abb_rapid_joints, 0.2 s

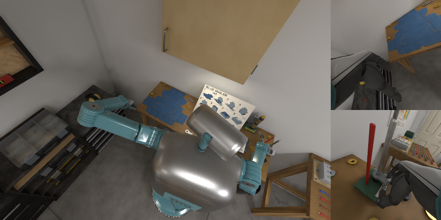R joints 7 25 14 90 -11 -72 92, 445 -555 26, 41 -3 -91, -6 -100 0, 26, tips 16 18 107, 17 75 108, 6 44 74. L joints 32 121 -64 122 79 -26 37, 285 525 192, -17 -4 -99, -95 -26 17, 96, tips 15 12 123, 21 -106 124, 4 -106 125. Torso joints 373. Base. Camera -231 89 1149, 54 17 -82, 35 -93 4
T_ROB_R: MoveAbsJ [7.1,24.7,13.8,90.2,-11.5,-72.0,91.8], vmax, fine, tool0;
T_ROB_R: g_MoveTo 26.4;
T_ROB_R: Set_thumb [16.2,18.1,106.8];
T_ROB_R: Set_index [16.5,75.3,108.0];
T_ROB_R: Set_middle [6.3,43.8,74.0];
T_ROB_L: MoveAbsJ [32.5,121.3,-63.8,122.5,78.7,-25.9,37.4], vmax, fine, tool0;
T_ROB_L: g_MoveTo 96.0;
T_ROB_L: Set_thumb [15.2,12.0,123.1];
T_ROB_L: Set_index [21.2,-105.7,124.2];
T_ROB_L: Set_middle [4.1,-106.2,125.3];
Set_torso [372.8];
Set_base [0.0,0.0,0.0];

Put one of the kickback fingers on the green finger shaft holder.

T_ROB_R: MoveAbsJ [6.8,21.8,12.1,93.3,-14.5,-74.7,93.1], vmax, fine, tool0;
T_ROB_R: g_MoveTo 26.6;
T_ROB_R: Set_thumb [16.0,18.2,107.3];
T_ROB_R: Set_middle [6.3,43.8,73.3];
Set_base [0.1,0.2,0.0];
